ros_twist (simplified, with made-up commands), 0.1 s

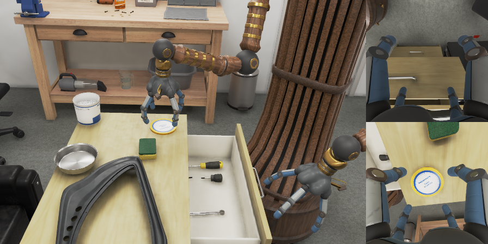R 623 -319 275, 0 0 -100, -20 -98 0, 142, tips 0 -80 179, 81 0 179, 0 81 179, -81 0 179. L 577 267 131, 28 -32 -91, 11 95 -30, 195, tips 0 110 179, 110 0 179, 0 -110 179, -110 0 179. Camera 1451 483 996, -64 -54 -55, -66 75 3

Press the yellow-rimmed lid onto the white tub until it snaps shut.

right_twist: {linear: {x: 0.006, y: 0.002, z: -0.139}, angular: {x: 0.00, y: 0.00, z: 0.00}}
right_gripper: {position: 0.136}
right_thumb: {thumb_x: 0.000, thumb_y: 0.043, thumb_z: 0.000}
right_index: {index_x: -0.060, index_y: 0.000, index_z: 0.000}
right_middle: {middle_x: 0.000, middle_y: -0.060, middle_z: 0.000}
right_ring: {ring_x: 0.060, ring_y: 0.000, ring_z: 0.000}
left_twist: {linear: {x: 0.006, y: -0.003, z: 0.003}, angular: {x: 0.00, y: 0.00, z: 0.00}}
left_gripper: {position: 0.195}
left_thumb: {thumb_x: 0.000, thumb_y: 0.000, thumb_z: 0.000}
left_index: {index_x: 0.000, index_y: 0.000, index_z: 0.000}
left_middle: {middle_x: 0.000, middle_y: 0.000, middle_z: 0.000}
left_ring: {ring_x: 0.000, ring_y: 0.000, ring_z: 0.000}
